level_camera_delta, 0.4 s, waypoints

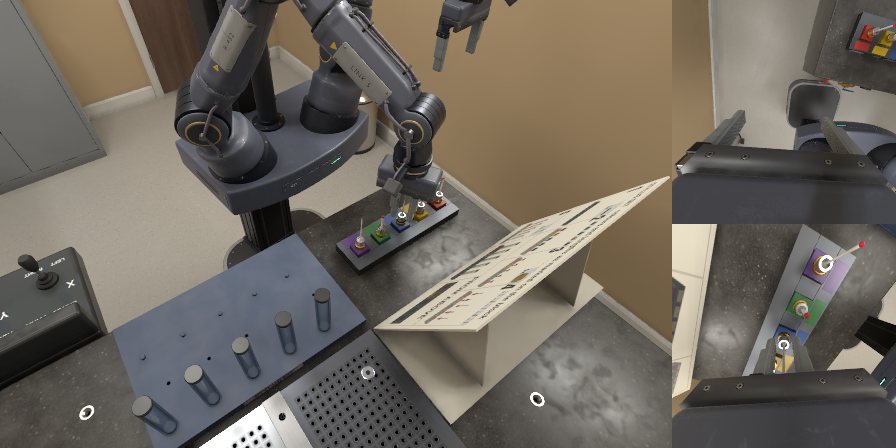R 134 598 533, 0 100 -1, -91 0 42, 23. L 265 425 848, 0 100 0, -74 0 -67, 110. Base. Camera 664, 0 77 64, 100 0 0

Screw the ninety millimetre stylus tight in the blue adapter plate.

R500500499501398500500 L500500500500500500500 B500500500
